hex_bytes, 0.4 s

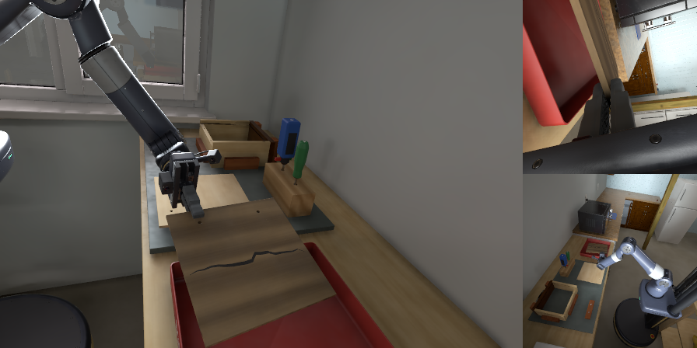R -75 324 449, 47 23 -85, 11 -97 -20, 6. Base. Camera 454, 6 44 89, 99 -14 0

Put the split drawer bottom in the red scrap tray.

85A84697281377E818FFF800800800
